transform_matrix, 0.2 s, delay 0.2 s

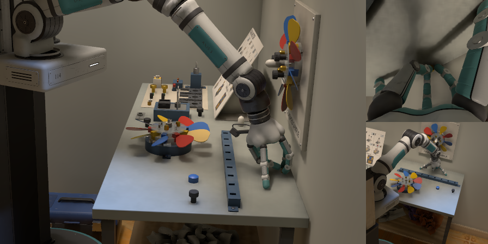R 795 82 10, 32 15 -94, 85 38 35, 24, tips 0 7 136, 113 -37 129, 15 21 146, -15 21 147, -113 -37 129. Camera 1183 -1358 614, -40 86 -31, 90 43 3
matrix: -0.409 0.854 0.323 0.795 0.913 0.382 0.146 0.082 0.001 0.354 -0.935 0.010; gripper: 0.024; thumb: 0.000 0.007 0.136; index: 0.113 -0.037 0.129; middle: 0.015 0.021 0.146; ring: -0.015 0.021 0.147; little: -0.113 -0.037 0.129

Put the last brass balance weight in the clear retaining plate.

matrix: -0.409 0.854 0.323 0.795 0.913 0.382 0.146 0.082 0.002 0.354 -0.935 0.009; gripper: 0.019; thumb: 0.000 0.007 0.135; index: 0.113 -0.036 0.130; middle: 0.013 0.019 0.147; ring: -0.013 0.019 0.147; little: -0.112 -0.036 0.130
